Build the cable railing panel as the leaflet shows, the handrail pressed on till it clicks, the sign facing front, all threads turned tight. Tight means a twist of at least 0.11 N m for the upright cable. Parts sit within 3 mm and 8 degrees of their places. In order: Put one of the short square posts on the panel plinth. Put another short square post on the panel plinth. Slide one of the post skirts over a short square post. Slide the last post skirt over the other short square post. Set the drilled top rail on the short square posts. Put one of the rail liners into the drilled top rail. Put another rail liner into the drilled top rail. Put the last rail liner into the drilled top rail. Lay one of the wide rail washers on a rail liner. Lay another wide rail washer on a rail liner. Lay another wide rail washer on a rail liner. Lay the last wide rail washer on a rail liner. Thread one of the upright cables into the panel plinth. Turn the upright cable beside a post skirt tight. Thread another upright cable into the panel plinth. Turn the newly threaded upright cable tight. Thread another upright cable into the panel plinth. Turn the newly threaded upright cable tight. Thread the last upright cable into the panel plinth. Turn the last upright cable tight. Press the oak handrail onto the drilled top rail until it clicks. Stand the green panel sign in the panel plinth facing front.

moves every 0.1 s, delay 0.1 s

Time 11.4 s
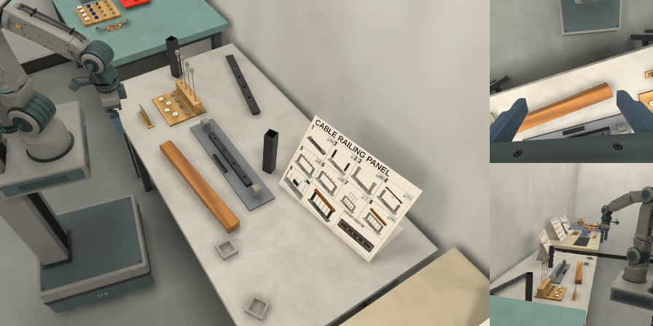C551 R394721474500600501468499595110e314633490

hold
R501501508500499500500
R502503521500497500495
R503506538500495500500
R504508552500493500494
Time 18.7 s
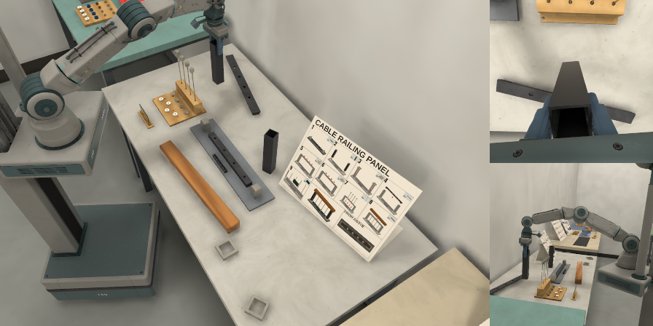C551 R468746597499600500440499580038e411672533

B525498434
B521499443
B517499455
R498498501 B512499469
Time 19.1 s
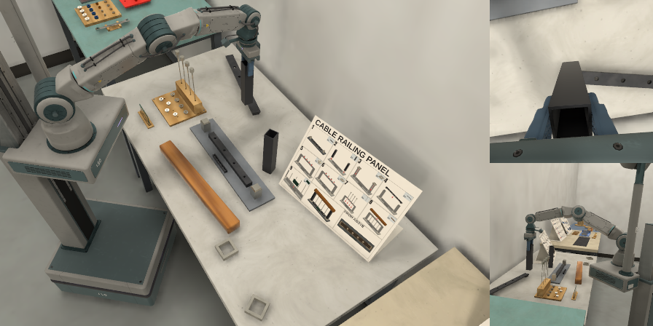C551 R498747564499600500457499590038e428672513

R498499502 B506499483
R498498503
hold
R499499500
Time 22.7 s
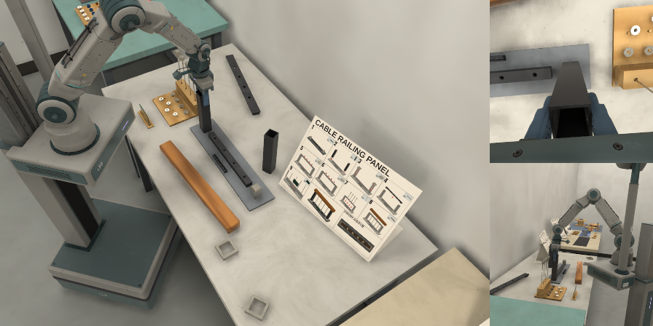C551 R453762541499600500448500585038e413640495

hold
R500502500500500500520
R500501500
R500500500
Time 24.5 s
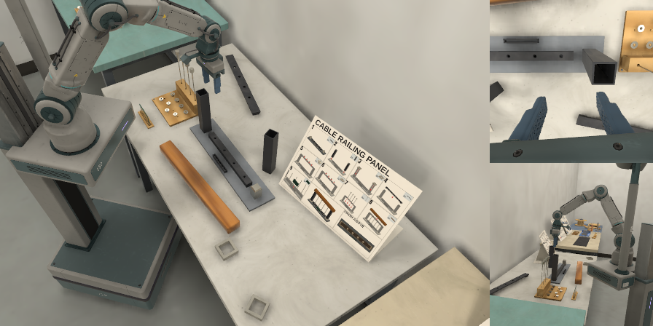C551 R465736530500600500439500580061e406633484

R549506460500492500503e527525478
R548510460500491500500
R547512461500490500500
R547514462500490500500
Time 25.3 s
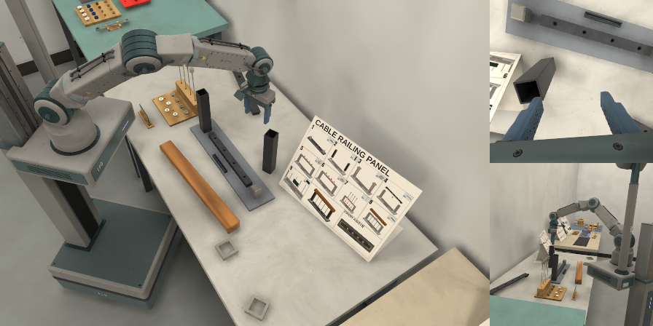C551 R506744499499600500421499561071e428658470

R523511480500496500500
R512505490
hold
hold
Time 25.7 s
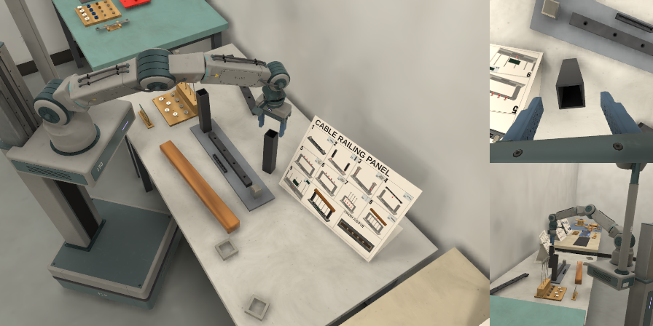C551 R516749490498600500417498556071e434669469

R499499500500500499500
hold
hold
R500500500
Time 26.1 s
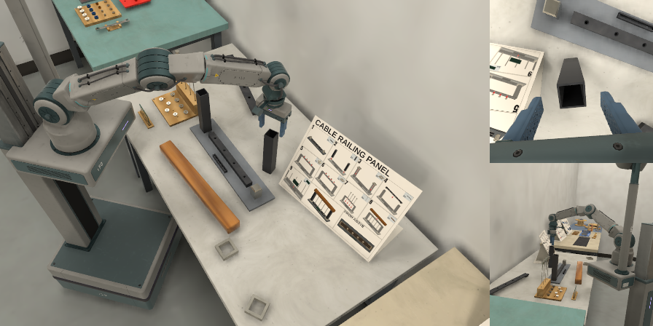C551 R516749490499600500417499556071e434669469

hold
R500506500
R500515502500499500500
R500524502500499500490
R501527502500499500500
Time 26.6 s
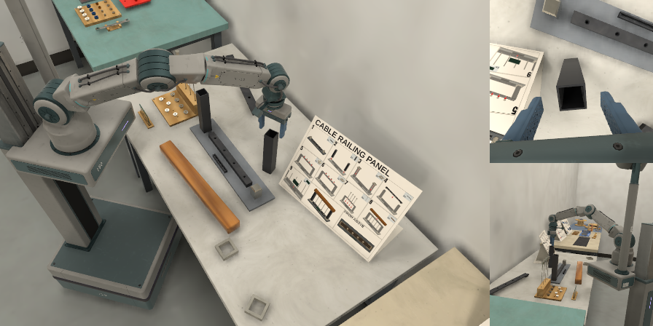C551 R516751490499600500417499555071e435670469

R500526500500499500486
R500523500
R500517499
R500508500
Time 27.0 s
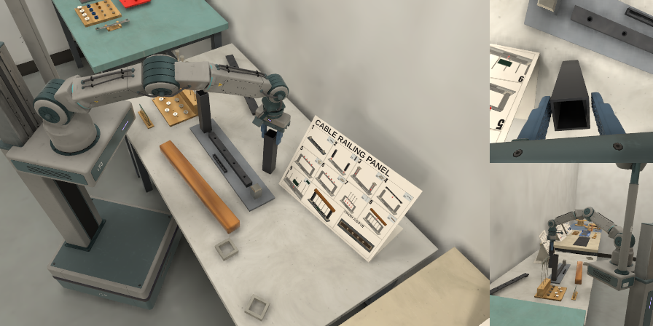C551 R516762491499600500416499554048e437675469

hold
hold
R500500500500500500477
hold
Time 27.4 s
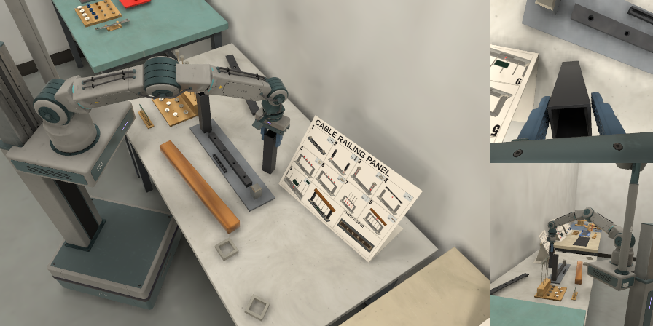C551 R516764491499600500416499554048e437676469

R500500500
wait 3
R500490500
R500479498500501500500
R497465492500503500500
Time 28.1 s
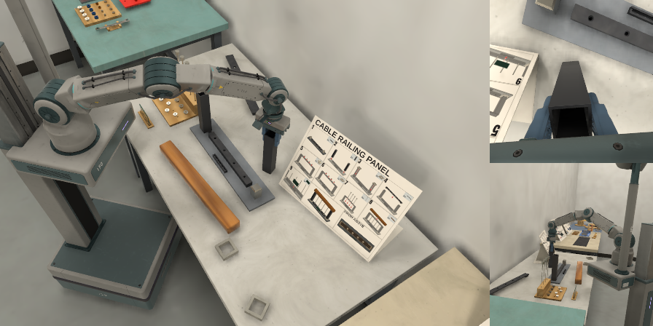C551 R516763491499600500416499554038e437675469

R493457483500506500500e487476488
R487459467500512500500
R481467453500517500500
R477478445500520500500
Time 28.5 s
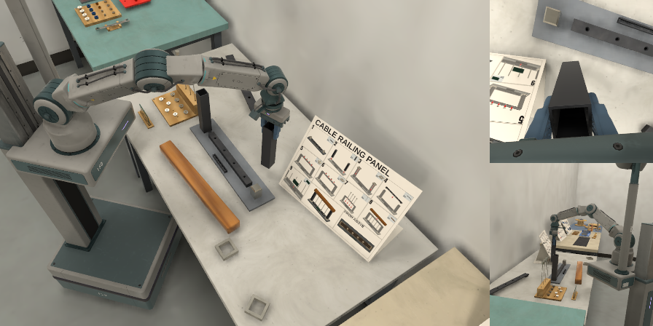C551 R514748484499600500421499562038e432666464

R476487446500520500500
R481496456500518500500
R487500468500514500500
R494500484500508500500
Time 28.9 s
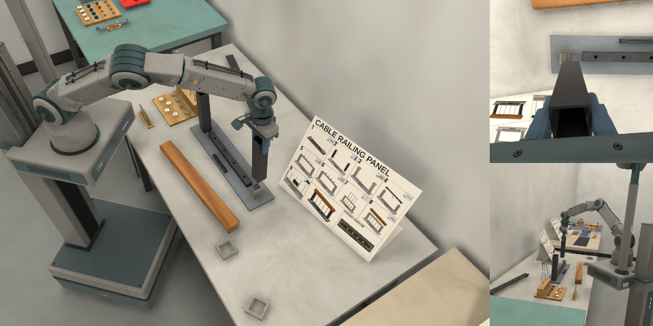C551 R505742462500600501442499581038e422656454

R498499495
hold
hold
R500508500
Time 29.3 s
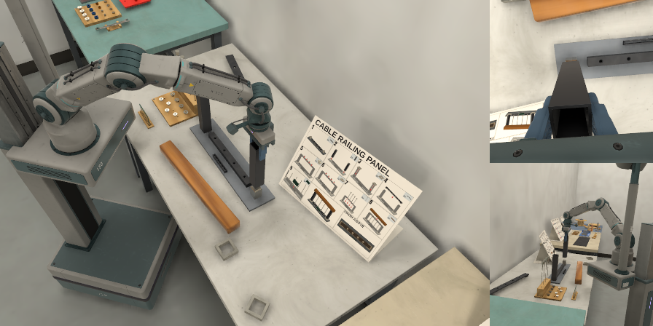C551 R504742458500600501448499585038e421655453

R499516500
R499520500
R500518500
R500517500
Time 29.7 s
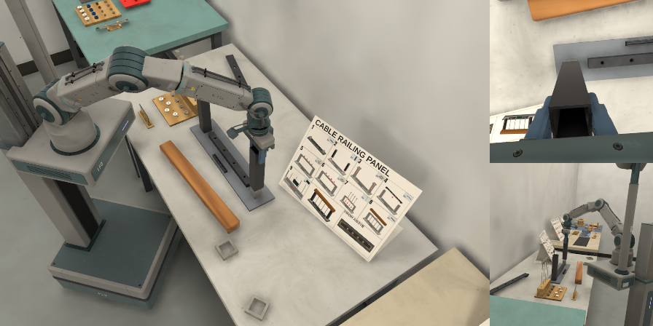C551 R503748458500600501448499585038e422657452

R500518500
R500518500
R500516500
R500514500
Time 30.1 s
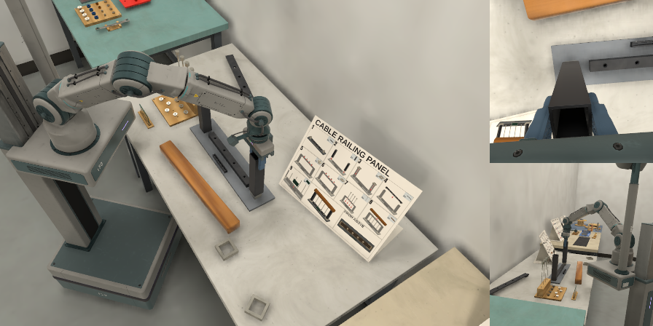C551 R503756458500600501448499585038e424660452

R500511500
R499508500
R499507500
R500504500
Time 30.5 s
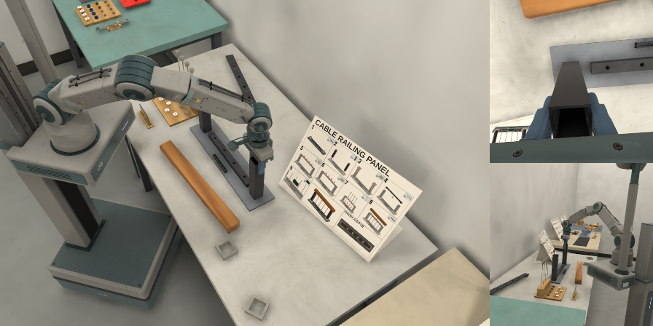C551 R503761458500600501448499585038e426662452

hold
hold
R500502500500500500520
R500501500
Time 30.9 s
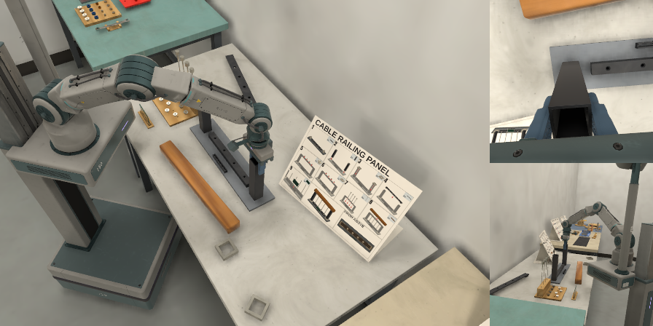C551 R503761458500600500448499585038e426663452

R500499500
hold
hold
hold
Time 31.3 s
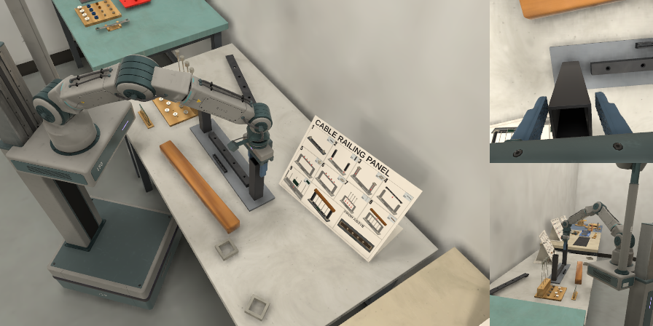C551 R503761458500600500448500585058e426663452

hold
hold
R500488499
R500473499
R499457495501502498500e486481496
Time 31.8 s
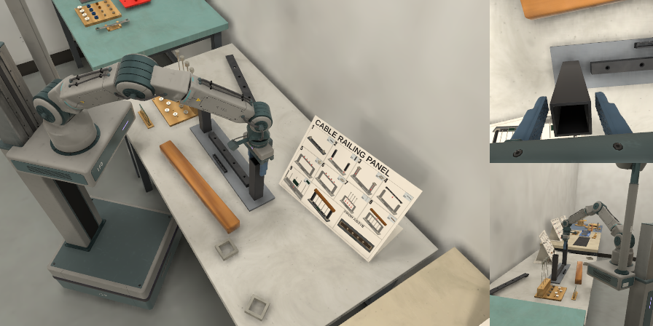C551 R504758458500600500448499585058e426662452

R499450488502505497506
R499459468504512493500
R499477451505519489504
R497498440505522487500
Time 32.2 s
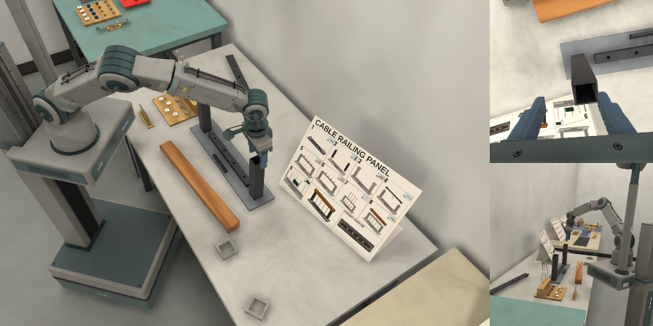C551 R503741449507600504458500591068e418653449

R497513438504521486504
R497523441503520486500
R497528442502519487503
R498532444501518487500
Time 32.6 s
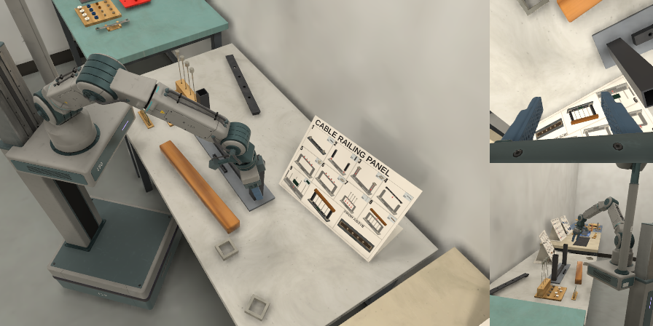C551 R503747424528596504487500599075e410652437

R499535446500517488500
R499536446499515490500
R499536446499513491505
R498536445498513492500
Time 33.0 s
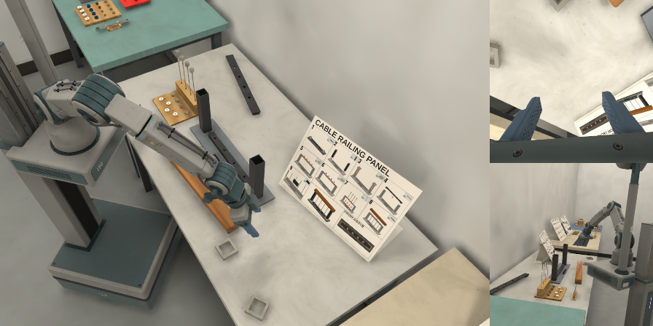C551 R503761401543590496511500599080e408659427

R498536445498513492503
R498536445497513491500
R498537446497513491500
R497536446496513492500
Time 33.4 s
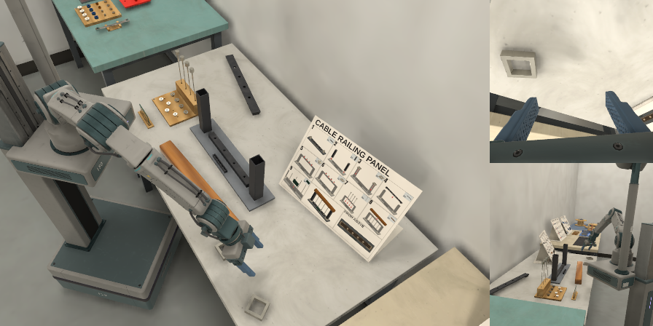C551 R502776378551584485529500596083e409672418

R498533450496512492503
R498526460497510493500
R498519471498507495500
R499509485498504498500
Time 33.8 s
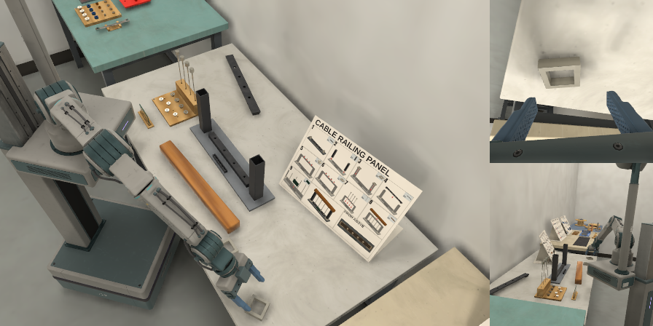C551 R502789359556578473544499590086e409688411

hold
hold
R500500500
R500502500500500500497
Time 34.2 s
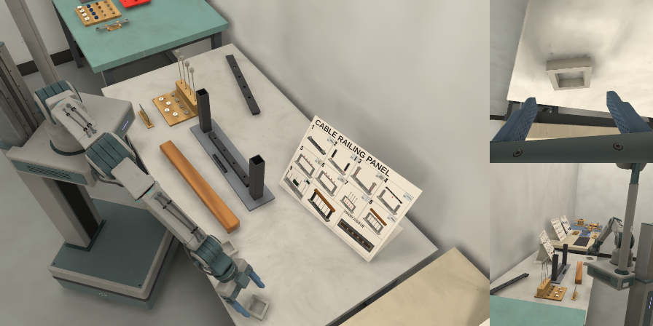C551 R502790357556577471546500589086e410691411

R502512500
R503521500500500500484
R502526500
R501523500
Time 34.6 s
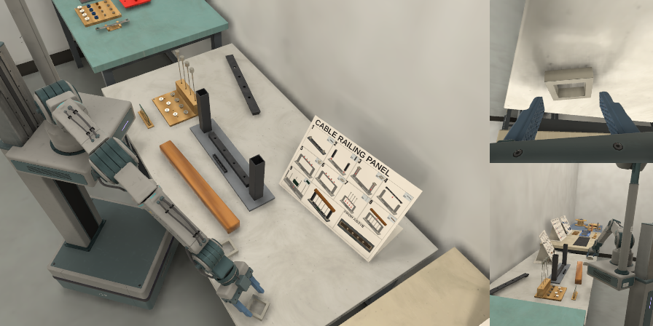C551 R502796357556577471546500589068e411696411

R500515500
hold
hold
R500499500500500500477
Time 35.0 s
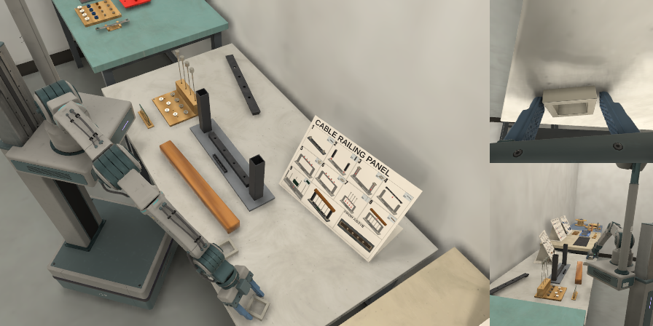C551 R503801357556577471546500589068e412701410

hold
hold
hold
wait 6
R500491500
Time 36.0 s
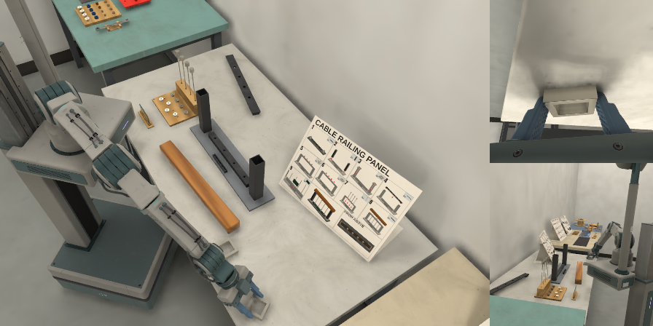C551 R503801357556577471546500589057e412701410

R500480502
R500468508500498500500
R501462518500495500500
R502457529501491501500
